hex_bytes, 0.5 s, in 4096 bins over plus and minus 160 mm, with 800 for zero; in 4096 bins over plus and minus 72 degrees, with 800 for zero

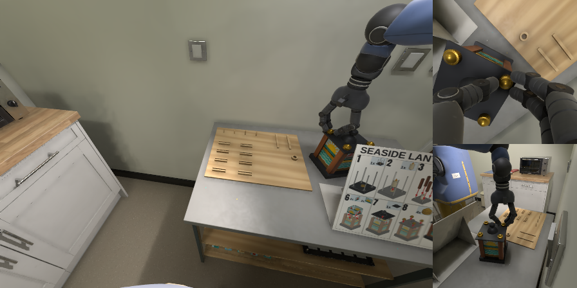R 474 422 551, 1 100 0, -53 0 85, 17, tips 0 -21 176, 15 18 177, -15 19 177. Base. Camera 611, 0 68 74, 100 1 0

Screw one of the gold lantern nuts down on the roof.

7F08007FB7F6801280D778007FC80380080F803800800800800800800
